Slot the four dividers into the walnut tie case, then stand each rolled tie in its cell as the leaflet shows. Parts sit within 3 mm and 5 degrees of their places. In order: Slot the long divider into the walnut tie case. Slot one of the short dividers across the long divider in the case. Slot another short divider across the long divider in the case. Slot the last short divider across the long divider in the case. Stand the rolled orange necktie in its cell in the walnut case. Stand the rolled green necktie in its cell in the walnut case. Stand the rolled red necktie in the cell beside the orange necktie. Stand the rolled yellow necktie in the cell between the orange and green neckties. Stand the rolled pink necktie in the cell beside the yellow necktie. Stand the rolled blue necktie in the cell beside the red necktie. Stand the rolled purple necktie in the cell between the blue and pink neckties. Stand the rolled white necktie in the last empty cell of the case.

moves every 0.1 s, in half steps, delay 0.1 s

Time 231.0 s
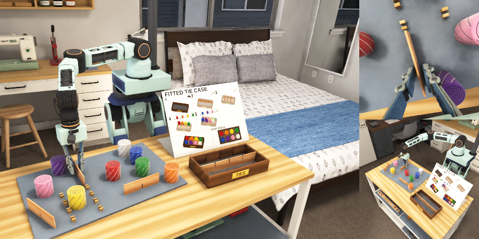C525 R408665486500600500418500443022e387583571

R500502500
R500500500500500500500
hold
R500500500
hold
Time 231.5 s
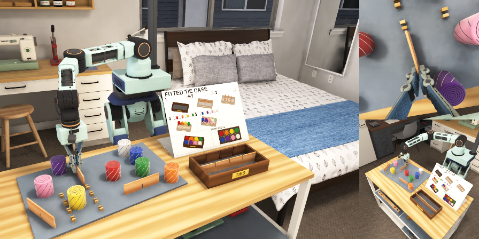C525 R408665486499600499418499443003e387582571

hold
hold
R500472500
R500442500
R504414499e497456505
R513406503e499456504
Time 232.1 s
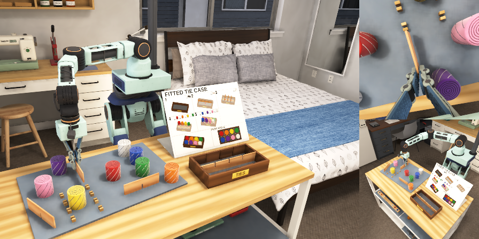C525 R408659485499600499418499443003e387579571

R544418509e505462497
R576444515
R598472519502502499500
R603488522502504499500e521488484
R605496521e525498479
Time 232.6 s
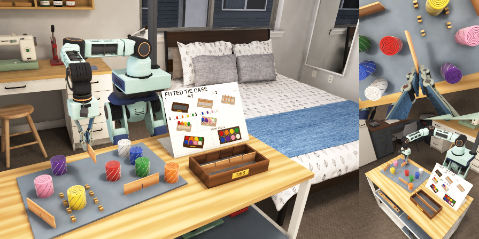C525 R423641488499600499418499443003e388569570

R605500521499502498500e527500476
R608502523499502498500e531496475
R605502521501502498500e538500471
R607502521502502499500e544500470
R609502520500504500500e547500469
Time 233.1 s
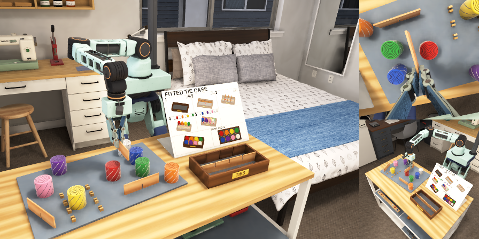C525 R451640494499600499416499445003e396568564

R608502523e548502471
R608502523499502498500e556500468
R605502521e560500469
R607502521501502498500e564502470
R607500521e571504471
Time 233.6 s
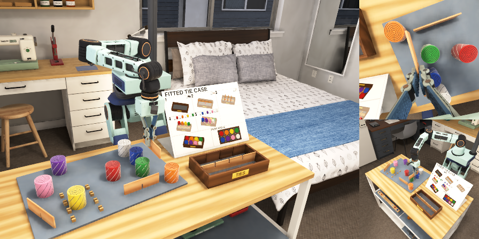C525 R480641500499600499415499447003e411568555

R605500521500502500500e574502474
R608502523498504501500e577502477
R608502523e580502481
R605502521499502498500e581504484
R605502521e582502490
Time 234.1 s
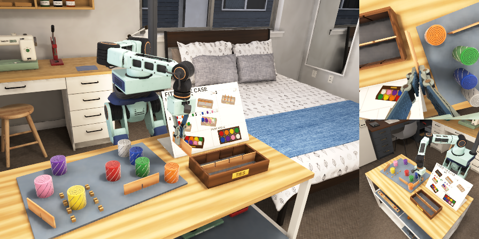C525 R509641506499600499414498449003e432568548

R607502521499502498500e589506493
R605502521e591504498
R605502521499502498500e594502504
R605502521499504498500e598506509
R605502521e599506515
